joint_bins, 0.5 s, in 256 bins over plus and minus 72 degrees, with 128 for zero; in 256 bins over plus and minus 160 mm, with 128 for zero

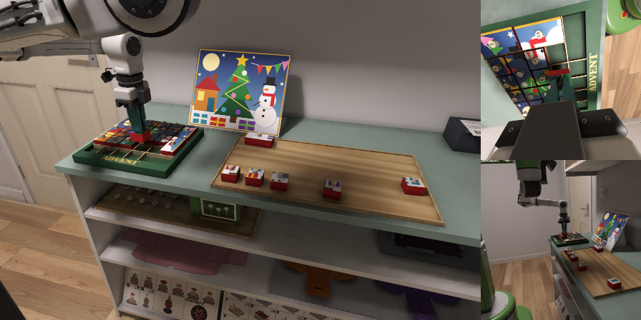R joints -103 80 104 114 -75 -81 76, 590 259 98, 0 0 -100, -100 0 0, 12. Torso joints 455. Base. Camera -86 -238 467, 82 23 -52, 27 -96 0

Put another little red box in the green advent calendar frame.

128 126 130 127 130 129 128 0 128 128 128 128
